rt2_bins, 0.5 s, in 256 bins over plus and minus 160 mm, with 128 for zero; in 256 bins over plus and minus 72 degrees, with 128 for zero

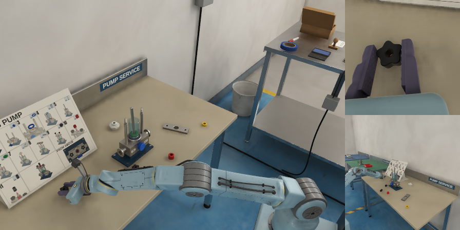R 876 280 819, 91 19 -38, 20 -98 -1, 31. Base. Camera 220 840 1752, 32 -74 -59, -90 -42 5

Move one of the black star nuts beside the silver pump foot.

0 74 79 129 128 128 133 184 128 128 128
